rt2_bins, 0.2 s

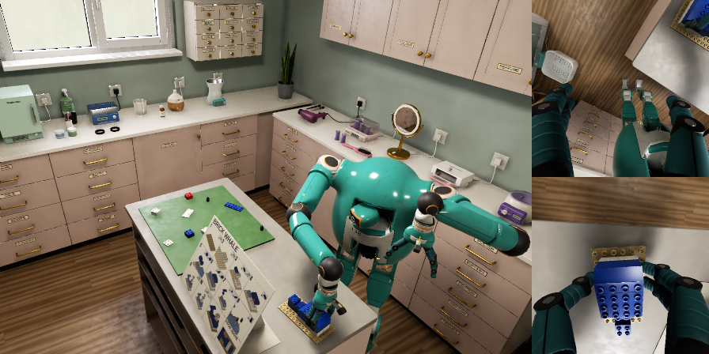R 583 -30 56, -1 -1 -100, 92 -39 0, 58, tips 0 -40 145, 12 35 146, -12 35 146. L 399 184 265, 0 0 -100, 0 -100 0, 126, tips 0 75 145, 12 -74 147, -12 -74 147. Base. Camera 1460 160 1105, -78 -38 -50, -46 89 5

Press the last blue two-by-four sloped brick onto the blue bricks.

0 128 128 135 129 127 128 132 128 121 128 128 134 128 128 134 128 128 128 128 128 128 128 0 128 128 128 128 128 128 128 128 128 128 128 128
